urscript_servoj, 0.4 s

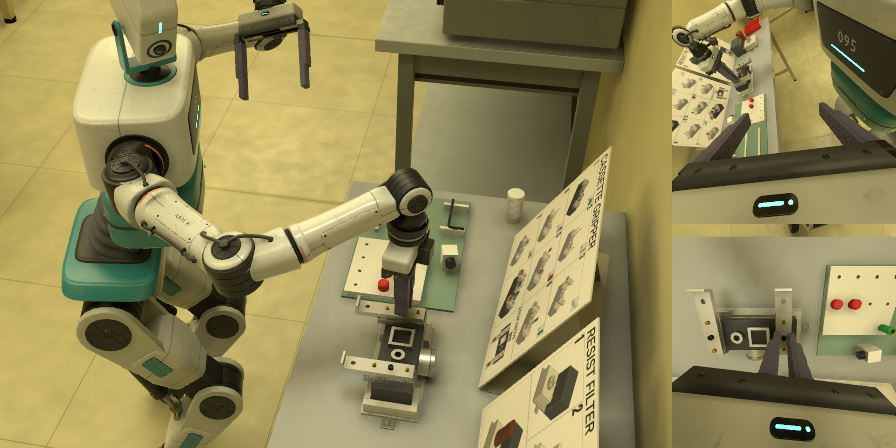R joints 95 55 -81 73 -91 104 -138, 525 -409 92, 0 0 -100, 40 92 0, 13. L joints 68 42 -22 128 -65 90 -25, 303 60 261, 1 -78 -63, -92 25 -32, 128. Torso joints 289. Base. Camera 368 -1552 1269, 3 76 -65, 100 -5 -2
servoj([1.6628, 0.9593, -1.4071, 1.2807, -1.5841, 1.8152, -2.4106]) # right
rq_move(228) # right
servoj([1.1889, 0.7307, -0.3801, 2.2398, -1.1282, 1.5712, -0.4375]) # left
rq_move(0) # left
set_torso([0.289])
set_base([0.000, 0.000, 0.0000])

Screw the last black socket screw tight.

servoj([1.6622, 0.9585, -1.4059, 1.2799, -1.5848, 1.8162, -2.4488]) # right
rq_move(253) # right
